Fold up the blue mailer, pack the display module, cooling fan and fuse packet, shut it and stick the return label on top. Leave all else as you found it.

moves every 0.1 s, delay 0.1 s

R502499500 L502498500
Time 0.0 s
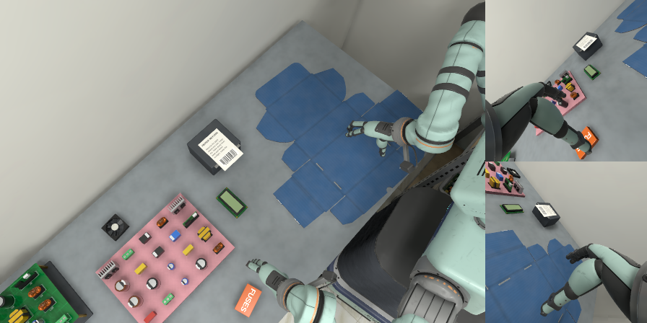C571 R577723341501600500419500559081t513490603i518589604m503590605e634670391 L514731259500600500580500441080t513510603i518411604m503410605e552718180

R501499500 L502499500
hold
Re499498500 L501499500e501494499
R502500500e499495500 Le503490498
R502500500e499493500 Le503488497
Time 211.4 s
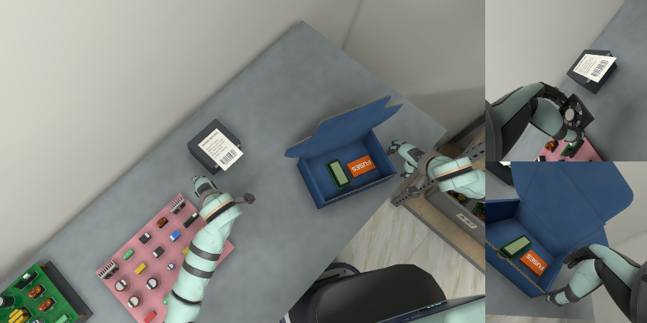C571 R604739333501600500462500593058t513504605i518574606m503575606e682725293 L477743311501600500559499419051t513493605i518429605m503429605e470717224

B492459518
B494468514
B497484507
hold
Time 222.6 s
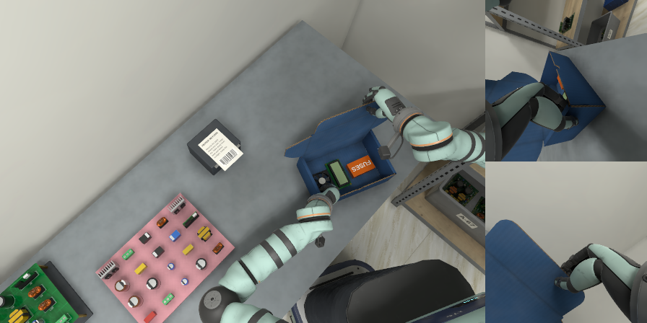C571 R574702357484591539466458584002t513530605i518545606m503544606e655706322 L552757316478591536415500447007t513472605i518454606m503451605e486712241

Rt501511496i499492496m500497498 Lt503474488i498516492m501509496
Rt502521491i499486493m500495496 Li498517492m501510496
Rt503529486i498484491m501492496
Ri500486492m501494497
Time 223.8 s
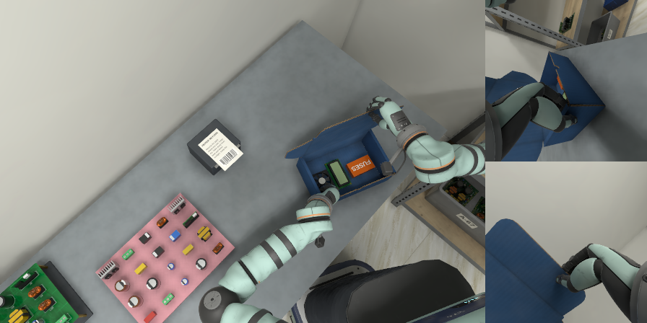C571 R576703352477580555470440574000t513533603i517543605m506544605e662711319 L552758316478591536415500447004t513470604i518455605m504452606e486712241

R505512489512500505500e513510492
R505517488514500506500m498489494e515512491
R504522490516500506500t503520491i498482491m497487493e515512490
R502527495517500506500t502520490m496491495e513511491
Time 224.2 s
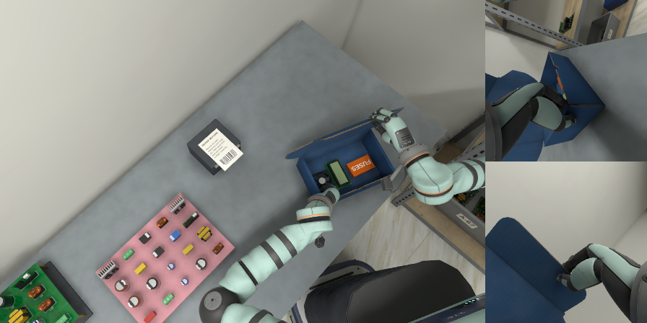C571 R578705347472568568475426563000t514536603i518545606m508545605e667714316 L552757316478591536415500447004t513470604i518455605m504452606e486712241

R500528500516500506500e509510492
R498527505516500506500e503509493
R497525509516500506500t503523488e498507495
R496522511514500506500e494507496
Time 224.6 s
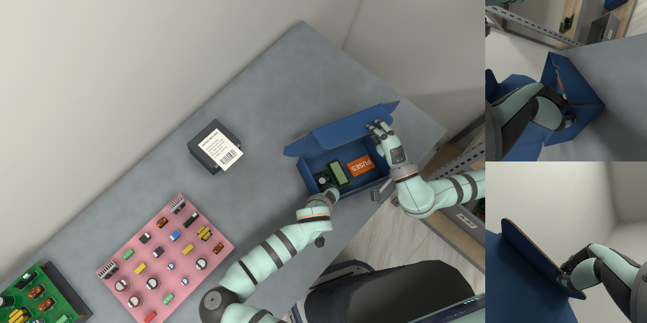C571 R577716348466542584485409539000t513533604i518543605m503545605e670719313 L552757316478591536415500447004t513470604i518455605m504452606e486712241

R495522512512500505500i498484492m501491496e491507496
R494522514510500503500
R494521515506500502500
R494519514502499502500
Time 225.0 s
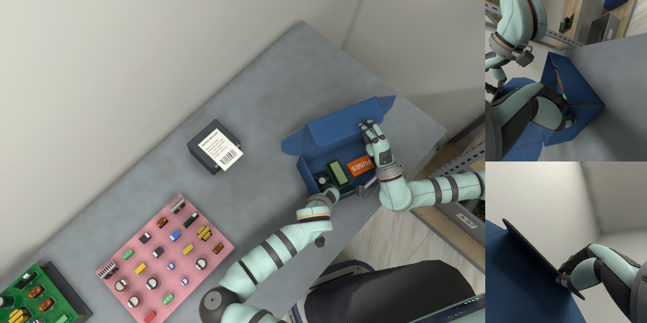C571 R575723353464522591492402520000t513533604i518545606m503547606e666722311 L552757316478591536415500447004t513470604i518455605m504452606e486712241

R496515510500499501500
R498510504498500499500t502524488i498480490m501486493
R500506501
hold
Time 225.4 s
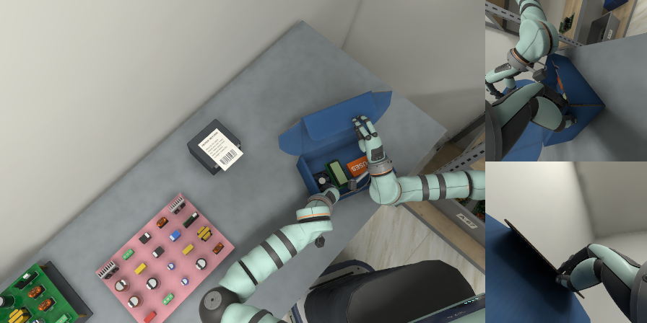C571 R573727357463517591493402516003t513533604i518547606m503549606e663723311 L552758316478591536415500447004t513470604i518455605m504452606e486712241

hold
hold
R504497493494500498500t501519492i499484494m501488495 Lt504481492i499513494m500508496
R506490486491500497500t500507498i500495499m501496499 Lt501493498i500505498m500503499
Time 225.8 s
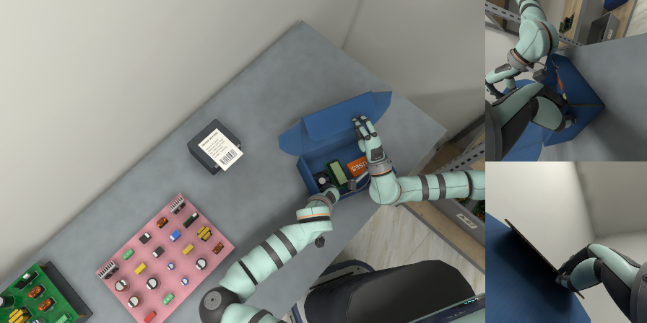C571 R574726356463520591492402518003t513533604i516547606m502549606e664722311 L552758316478591536415500448004t513470604i518455605m504452606e486712241

R508486482489500497500t500499500i501500500m500501500e514495502 L501497499t500501500i500499500m500499500
R510482481489500496500t501499500i502501500m500502500 Lt500501500i500499500m500499500
R511479477491500496500t501498500i501502500m500503500 L501497499t500501500i500498500m500498500
R512477471493500497500t500498500m500503500 L501496498t500501500i500498500m500498500
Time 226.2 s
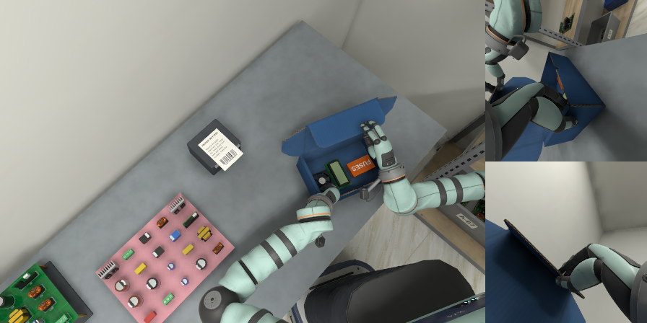C571 R578719347464535587487406532006t513531604i516549607m502551606e671721311 L552757316478591536415500447009t513473604i518452606m504450606e486712241

R514476465495500499500t500494500i500507499m500505500e509504495 L502491496t500505500i500493500m500494500
R517477463496500500500t500489500i500513498m500509499e508506493 L503485494t500511500i500488500m500490500
R520482475494499504500t500484500i501516498m501513499e513505492 L504477491500498498500t500515500i500484500m500486500
R522487491490498508500t500483500i501516499m501515499e519502492 L503471489500496495500t500514500i500484500m500485500
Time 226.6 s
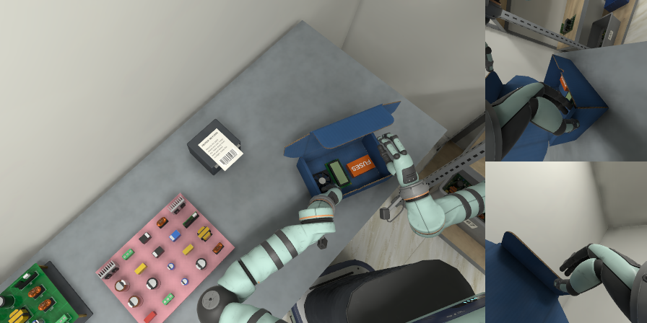C571 R585710333463542583488409540026t513521604i517560605m503560606e676723308 L553751313479591536416501446029t513482605i518441606m504440606e485710241

R522492506487498511500i501509500m501510500e524497493 L498475491500493491500t500509500
R523496516485497513500e529491495 L492483495499490487500
R524498522483496516500e535486495 L487489497499488484500
R525500524481496517500e537482493 L484492498499487482500m500500499
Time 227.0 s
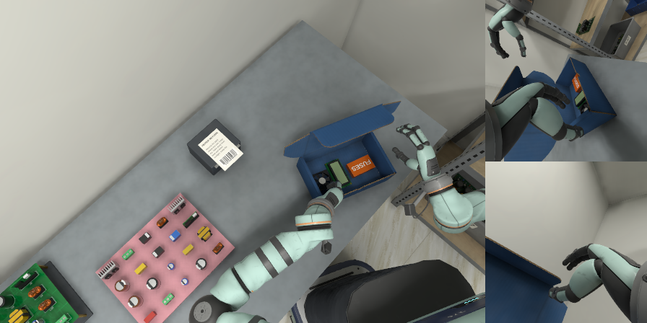C571 R594709339449551569502420560047t512509604i518569605m504569606e689720305 L550743311491594533426516435048t512491605i518431606m504430606e481708234

R526501524480496517500e537478492 L482492499499485481500
R525502524480496517500e535476491 L482492499500484480500
R523506525480496518500e531476491 L482492499500484479500
R521509526481496518500 L482491500499484478500
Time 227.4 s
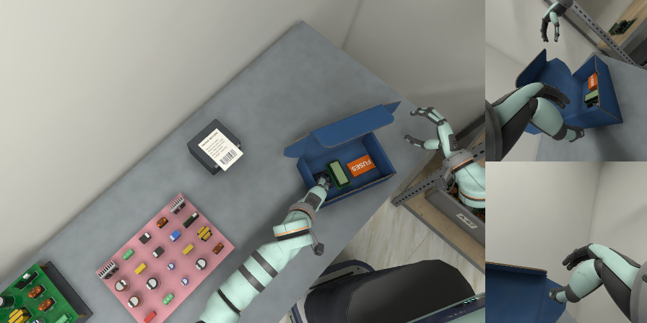C571 R604711350431554549515445582048t513509604i518569605m504569606e705709301 L543739310513594532451534420048t512491605i518431606m504431605e478709222

R519513526481496517500 L483492502499483479500
R517515526480495517500 L484492504500483479500
R516518525480495517500 L485492505500484479500
R515519524481496516500 L486492506500484479500
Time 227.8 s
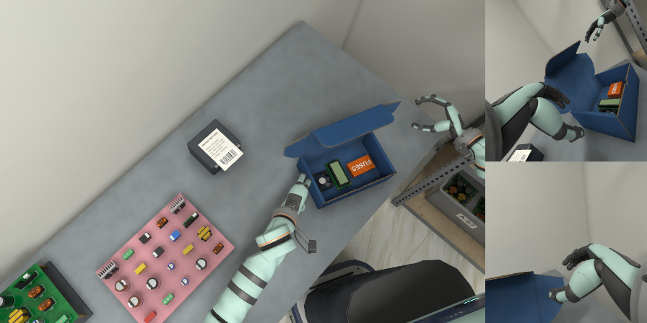C571 R612718361415545527519478596048t513509604i518569605m504569606e712703297 L536736312535586537486544411048t512491605i518431606m504431605e480714212

R512517521483497514500e502502497 L487492508499483479500
R509512516487497512500 L488491509499483479500
R505506508493498507500 L489491510500484479500
R502501501 L490491510500484479500
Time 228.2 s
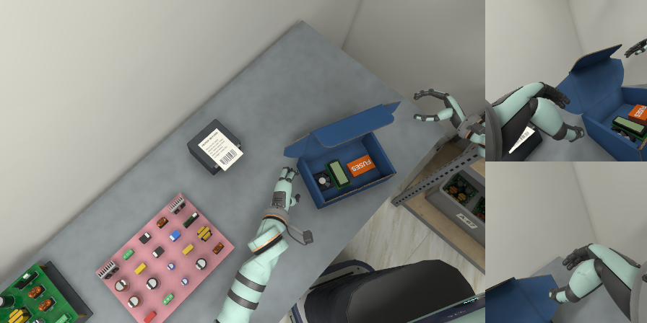C571 R615724368407533516517500599048t513509604i518569605m504569606e713703297 L531732317551572546523541411048t512491605i518431606m504431605e488725208

L489491510499483479500
L490491511499483479500
L491492511500483479500
L491491511500484480500
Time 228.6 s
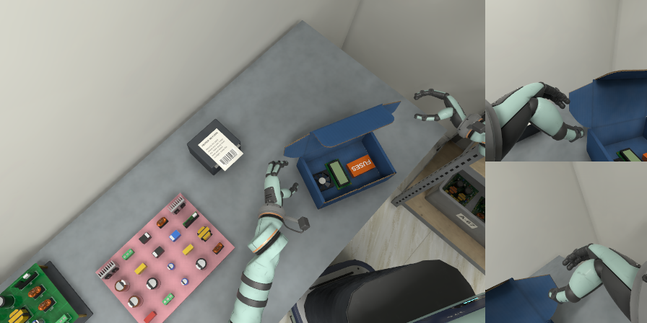C571 R615724368407533516517500599048t513509604i518569605m504569606e713703297 L526728323559555560556526421048t512491605i518431606m504431605e500737210

L491491512499484479500
L491491511499484480500
L493492509500486483500
L495494507500489487500
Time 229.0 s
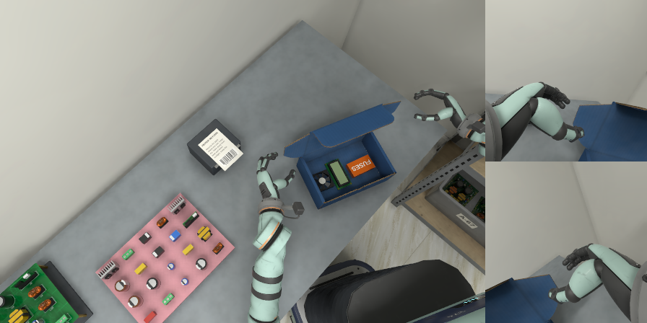C571 R616724368407533516517500599048t513509604i518569605m504569606e713703297 L522724328557538573577505436048t512491605i518431606m504431605e514745216

L497496503500493492500
hold
hold
hold
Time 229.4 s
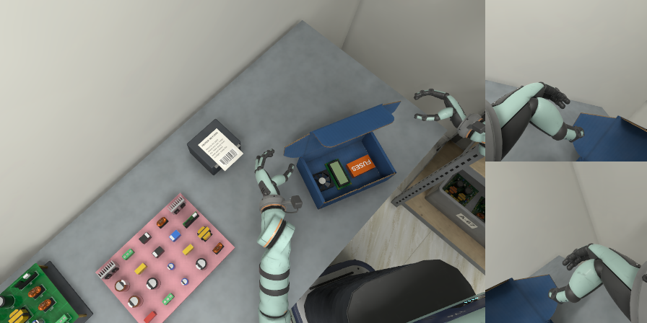C571 R616724368407533516517500599048t513509604i518569605m504569606e713703297 L522723329555534576581499441048t512491605i518431606m504431605e518746218

hold
hold
R499498499 L499498499
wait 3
R492501501 L504501505
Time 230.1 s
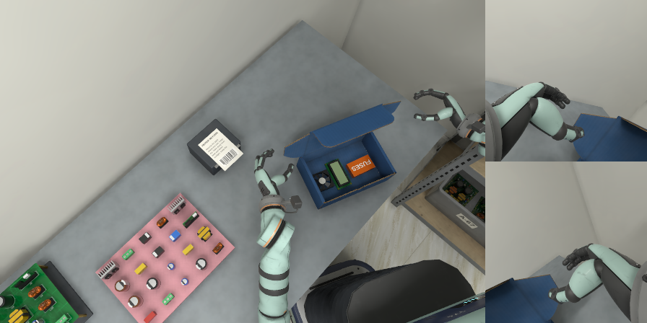C571 R615723368407533516517500599048t513509604i518569605m504569606e713703297 L521723329555534576581499441048t512491605i518431606m504431605e518746218

R485504503 L508504512
R481505505501500499500 L510506515500500501500
R479505505 L511506516
R480505504 L509505515500499500500
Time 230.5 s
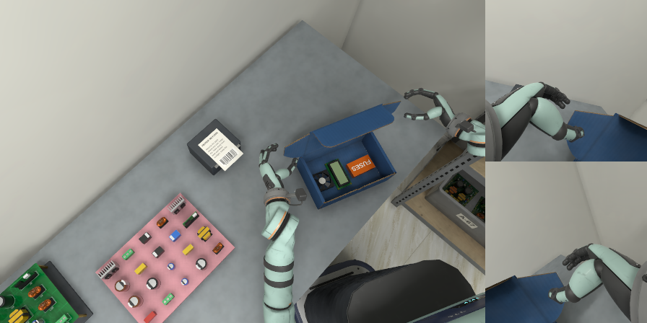C571 R607726370407534516517499599048t513509604i518569605m504569606e706708301 L526726336555535576581500441048t512491605i518431606m504431605e522747223

R484503503 L508503512
R491501501 L505502505
hold
L500498499
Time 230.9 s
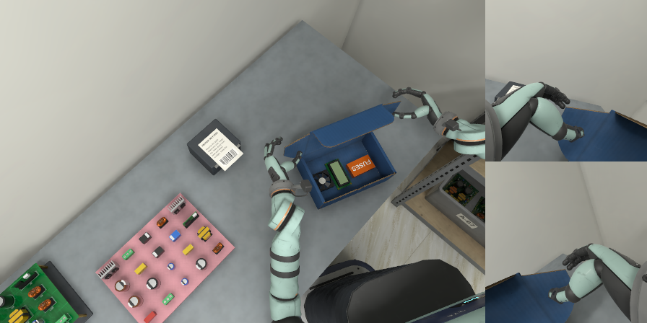C571 R603728371407534516517499599048t513509604i518569605m504569606e702711302 L528728340555535576581500442048t512491605i518431606m504431605e525747226

hold
Rt500504500i500497500m500497499 Lt500497500i500502500m500503500
Rt500506500i500495500m500495499 Lt500495500i500504500m500505500
Ri500495500m500495500 Lt500495500i500505500
Rt500504500i500495500m500496500 Lt500495500i500505500m500505500
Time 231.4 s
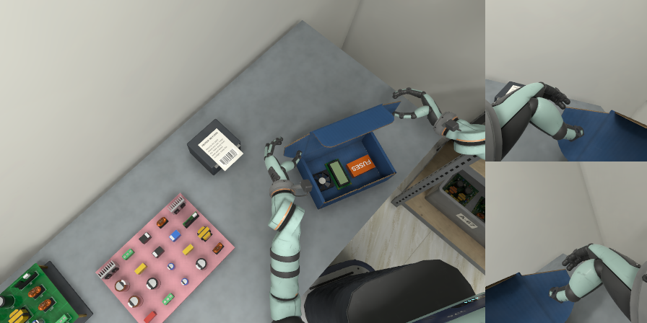C571 R603728371407534516517499599041t513513604i518566605m504566605e702711302 L528728340555535576581500442042t513488605i518433606m504434605e525747226

Rt500504500i500495500m500496500 Lt500496500i500506500m500505500
Ri500496500m500495500 Lt500496500i500506500m500505500
Rt500503500i500496500 Lt500496500i500506500m500505500
Rt500504500i500496500m500496500 Lt500496500i500506500m500505500
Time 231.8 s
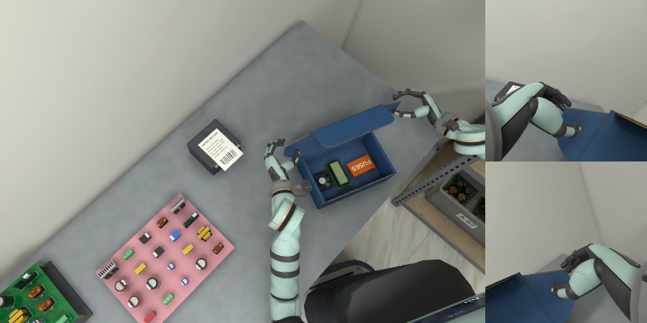C571 R603728371407534516517499599031t513517604i518561605m504561605e702711302 L528728340555534576581500442031t513484605i518440606m504440605e525747226

Ri500496500m500495500 Lt500495500i500506500m500505500
Rt500504500i500496500 Lt500495500i500507500m500505500
Rt500504500i500496500m500496500 Lt500495500i500507500m500505500
Rt500504500i500496500m500495500 Lt500495500i500507500m500505500
